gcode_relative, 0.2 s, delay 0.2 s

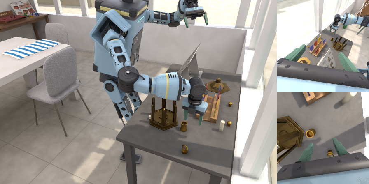R 494 -458 119, 3 6 -100, 94 -34 1, 65. L 466 66 461, 26 -78 -57, -96 -25 -10, 110. Base. Camera 446 -1262 806, -23 80 -55, 97 25 -4

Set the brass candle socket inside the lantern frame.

T1 G91 G1 X-10.7 Y6.4 Z-0.1 A-0.2 B-0.3 C7.8 S64.7
